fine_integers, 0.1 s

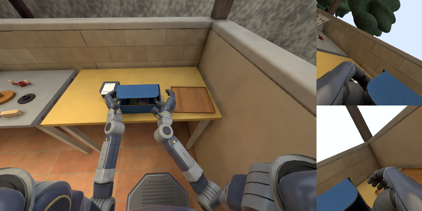R 540 -41 147, 88 39 -27, 46 -83 32, 67, tips 15 6 124, 21 88 125, 4 88 125, -13 88 122, -27 90 109. L 581 208 144, 91 -36 -19, -40 -87 -28, 0, tips 16 -41 124, 20 -58 127, 4 -54 124, -12 -47 121, -27 -51 109. Base. Head -2 50. Camera 108 -3 582, 64 -3 -77, -4 -100 0
54040,-4068,14726,-22906,-9035,-18749,6667,1512,590,12423,2080,8751,12490,437,8763,12496,-1269,8765,12162,-2718,8960,10906,58078,20821,14352,22582,-7731,19629,23,1577,-4091,12422,2010,-5833,12691,436,-5396,12430,-1223,-4725,12096,-2713,-5056,10941,0,0,0,-428,8794

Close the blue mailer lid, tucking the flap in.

52194,-4549,15938,-23291,-10781,-17647,6684,1526,510,12384,2076,8770,12489,437,8783,12498,-1266,8800,12118,-2722,8976,10901,58184,20578,13681,22626,-7901,19371,0,1333,-5510,11906,1963,-4149,12085,484,-4736,12093,-1199,-4681,12027,-2727,-5064,10882,0,1,-1,-449,8793
